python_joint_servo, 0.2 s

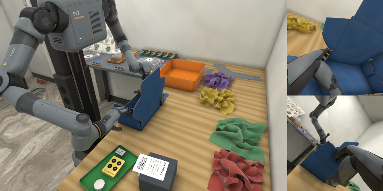R joints -1 52 -15 91 134 -68 -107, 430 -215 99, 20 65 -73, 3 74 67, 60, tips 17 8 124, 27 85 125, 6 84 125, -16 85 121. L joints -12 37 -41 111 29 -22 68, 420 51 53, -2 -85 -53, -97 -11 21, 96, tips 17 37 106, 32 -129 107, 6 -131 108, -20 -131 104. Torso joints 772. Base. Camera 827 -690 639, -42 72 -55, 88 48 -4
right.servo_j([-0.026, 0.900, -0.269, 1.583, 2.334, -1.192, -1.876])
right.gripper.move(0.060)
right.move_thumb(0.017, 0.008, 0.124)
right.move_index(0.027, 0.085, 0.125)
right.move_middle(0.006, 0.084, 0.125)
right.move_ring(-0.016, 0.085, 0.121)
left.servo_j([-0.203, 0.640, -0.708, 1.946, 0.510, -0.386, 1.186])
left.gripper.move(0.096)
left.move_thumb(0.017, 0.037, 0.106)
left.move_index(0.032, -0.129, 0.107)
left.move_middle(0.006, -0.131, 0.108)
left.move_ring(-0.020, -0.131, 0.104)
torso.move(0.772)
base.move(0.000, 0.000, 0.000)

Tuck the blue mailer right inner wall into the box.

right.servo_j([-0.020, 0.861, -0.274, 1.580, 2.341, -1.191, -1.877])
right.move_middle(0.006, 0.085, 0.125)
left.servo_j([-0.204, 0.635, -0.714, 1.930, 0.506, -0.364, 1.172])
left.move_thumb(0.011, 0.035, 0.107)
left.move_index(0.031, -0.128, 0.107)
left.move_ring(-0.020, -0.130, 0.104)
